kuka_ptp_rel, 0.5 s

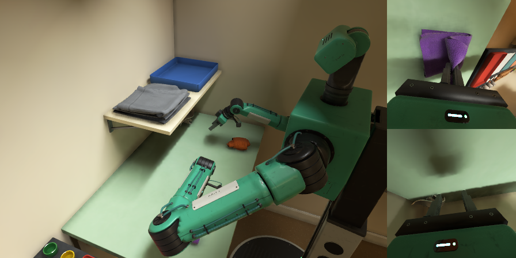R joints 13 35 -16 109 30 -72 16, 621 -311 112, 61 11 -79, -17 99 1, 50. L joints 57 43 -92 118 48 -112 88, 421 268 69, 2 54 -84, -19 83 53, 7. Torso joints 729. Base. Camera 63 836 953, 43 -71 -56, -85 -53 2

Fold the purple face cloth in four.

R: PTP_REL {A1 0.01, A2 -0.01, A3 0.00, A4 -0.05, A5 0.01, A6 0.02, A7 -0.02}
L: PTP_REL {A1 -0.12, A2 0.21, A3 0.01, A4 -0.01, A5 -0.17, A6 0.14, A7 -0.16}
L: GRIP(4.7)
